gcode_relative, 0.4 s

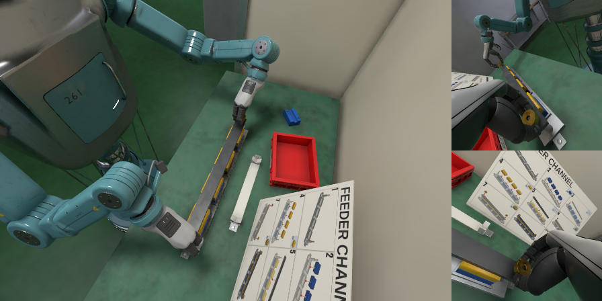R 521 -224 95, 0 -1 -100, 97 -26 0, 23, tips 17 28 124, 21 68 126, 4 64 124. L 522 215 96, 0 0 -100, 11 99 0, 27, tips 15 -26 125, 21 -69 126, 4 -67 126. Base. Camera 637 -288 634, -17 53 -83, 94 35 3

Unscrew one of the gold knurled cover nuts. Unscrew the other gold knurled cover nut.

T1 G91 G1 X2.1 Y-2.1 Z-0.1 A0.5 B0.1 C47.7 S6.5
T1 M100 (thumb) 0.2 5.6 -3.0
T1 M100 (index) 0.3 -4.7 -2.3
T1 M100 (middle) 0.9 -4.0 -0.5
T2 G91 G1 X-0.9 Y-0.8 Z-0.4 A-0.1 B0.2 C24.1 S7.7
T2 M100 (thumb) 3.7 -30.5 -13.4
T2 M100 (index) -0.8 27.7 -10.2
T2 M100 (middle) 0.9 16.1 -5.2
